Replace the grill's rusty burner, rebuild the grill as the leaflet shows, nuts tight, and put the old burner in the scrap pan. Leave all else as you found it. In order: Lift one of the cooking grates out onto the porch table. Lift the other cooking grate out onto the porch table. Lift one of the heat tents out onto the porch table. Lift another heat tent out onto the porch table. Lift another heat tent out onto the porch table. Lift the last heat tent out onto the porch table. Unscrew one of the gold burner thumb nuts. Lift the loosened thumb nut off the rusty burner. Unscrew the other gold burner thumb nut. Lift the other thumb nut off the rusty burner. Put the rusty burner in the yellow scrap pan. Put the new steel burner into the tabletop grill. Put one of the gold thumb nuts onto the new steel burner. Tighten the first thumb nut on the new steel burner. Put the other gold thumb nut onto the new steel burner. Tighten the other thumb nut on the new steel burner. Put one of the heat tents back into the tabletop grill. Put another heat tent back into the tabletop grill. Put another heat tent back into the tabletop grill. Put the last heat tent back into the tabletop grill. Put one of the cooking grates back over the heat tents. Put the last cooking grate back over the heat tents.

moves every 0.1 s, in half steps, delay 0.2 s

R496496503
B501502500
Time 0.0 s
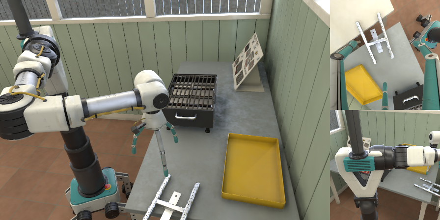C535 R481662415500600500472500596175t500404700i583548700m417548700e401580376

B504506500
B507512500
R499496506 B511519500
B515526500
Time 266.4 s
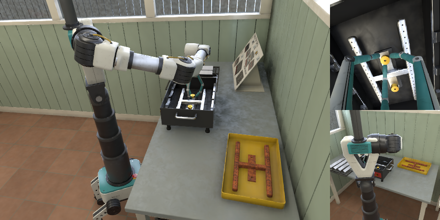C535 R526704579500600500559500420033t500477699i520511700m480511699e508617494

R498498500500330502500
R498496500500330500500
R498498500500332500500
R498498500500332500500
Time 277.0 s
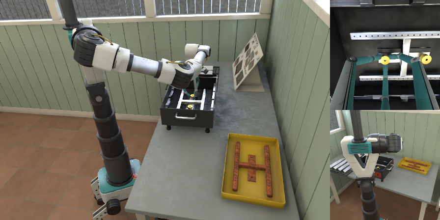C535 R526704579500600501425500434019t500484698i514509699m487509699e506622493

R498496500500624500500
R498496500500624498500
R500496500500624498500e488526500
R500496500498624500500i459477478m534469478
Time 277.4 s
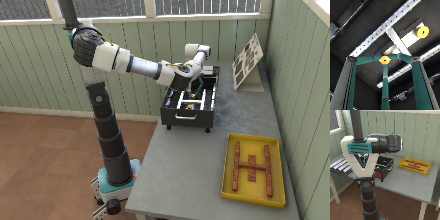C535 R526704580499600500400499493019t500484698i515508699m488509699e504625493

R500496498500618500500
R498498500500488500500i456481477m529466479
R496498499i454483477m527465479
Rt501533486i453485477m525464480
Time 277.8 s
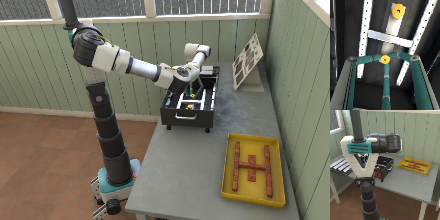C535 R527704580500600501415500553020t500483698i518504699m493512698e503629494

hold
Rt501533486i456481477m530466479
Rt501527489i465483483m528475483
Rt500510497i486493495m510489495
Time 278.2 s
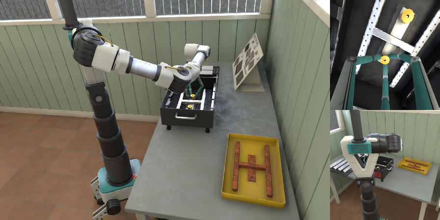C535 R526704580500600501404500529019t500483698i515508699m488509699e503628493

Rt500499500i501500500m500501500
Rt500499500m499500500
Rt500498500i501501500m499500500
Rt500498500i501501500m499500500
Rt500495500i504503500m495502500
Ri504503500m492502500
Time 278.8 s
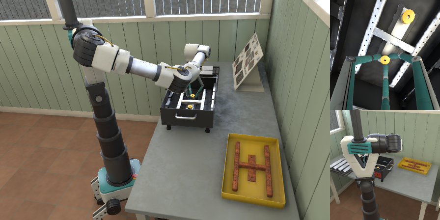C535 R526704580500600501404500528025t500480699i518509699m486511699e503628493

hold
hold
Rt500499500
Ri500501500
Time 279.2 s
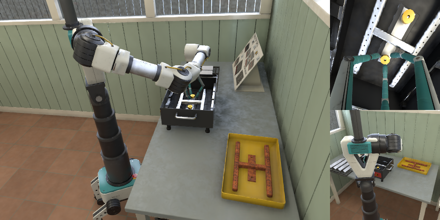C535 R526704580500600501404500528037t500476699i522512699m478513699e503628493

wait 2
R498496500t500500501
R498488500
R498474500
R498452502
R498430502
R498400502
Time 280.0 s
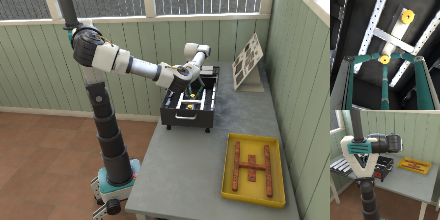C535 R526704580500600501404500528038t500475700i522513699m478513699e503627493

R498374500t500498500i502501500m498501500
R498366502t500492500i507504500m493503500
R496372503498500500500t500487500i511506500m489506500
R496408503t500484500i514508500m486508500
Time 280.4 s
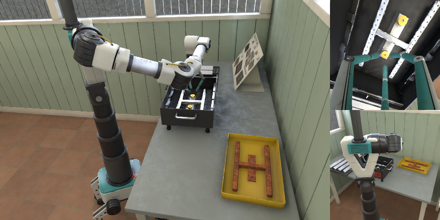C535 R526690580500600501404500528039t500474700i522513699m478513699e506622492

Rt500484500i515508500m486508500
R496478501t500485500i514508500m486508500
hold
hold
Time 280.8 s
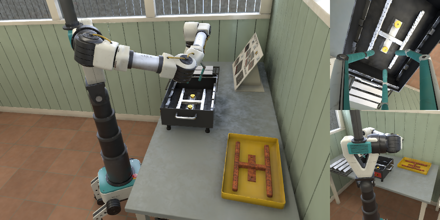C535 R526674580500600500404500528076t500455700i538522700m462522699e509615493

hold
hold
B501504500
B503510500
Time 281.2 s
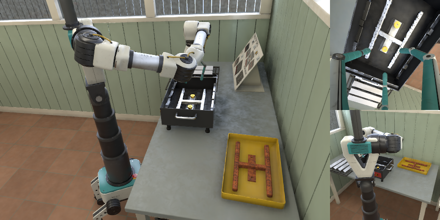C535 R526674580500600500404500528095t500446700i547527699m453527699e509614493

B505519500
B507527500
B509536500
B511543500
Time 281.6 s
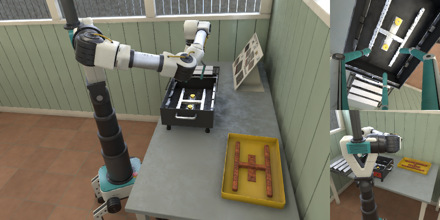C535 R527674584500600501404499528095t500446700i547527699m453527699e509614498

B513549500
B515554500
B516559500
B517564500
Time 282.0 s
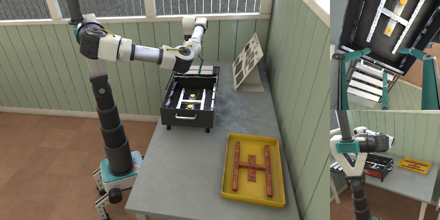C535 R525674604500600500404500528095t500446700i547527699m453527699e508614517

B518567500
B518570500
B519571501
B519572501
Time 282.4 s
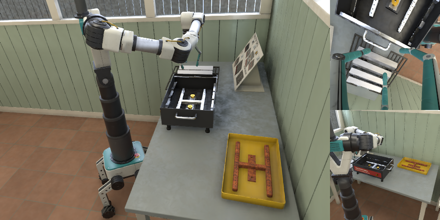C535 R525674628500600500404500528095t500446700i547527699m453527699e507614543

B519572500
B518570500
B518567500
B517564500
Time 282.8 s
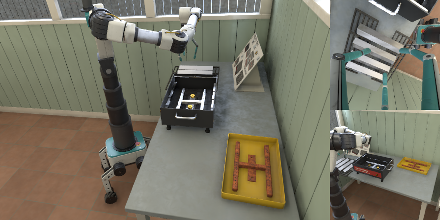C535 R524674663500600500404500528095t500446700i547527699m453527699e506614573

B516560500
B515555500
B513549500
B511542500
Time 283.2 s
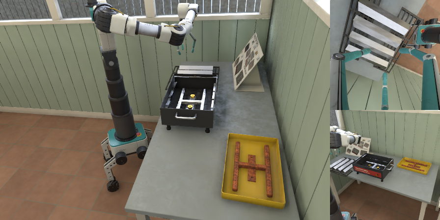C535 R523674687500600500404500528095t500446700i547527699m453527699e505614600

B509534501
B507527501
B505519500
B503511500
